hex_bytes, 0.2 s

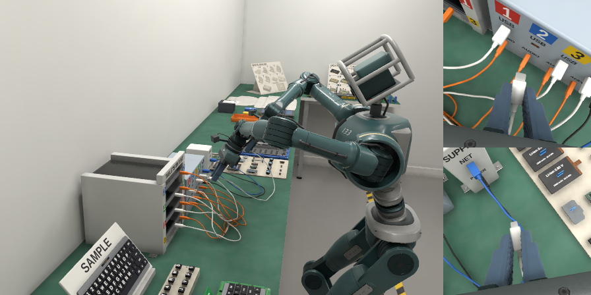R 138 561 1686, -41 87 28, 55 -1 83, 11. L -4 589 1431, -49 87 -6, -12 0 99, 15. Base. Camera 1544, 1 31 95, 100 -4 0

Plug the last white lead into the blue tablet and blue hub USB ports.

7B062D8388E77FD671FFF8B68308D472A815973FFF800800800
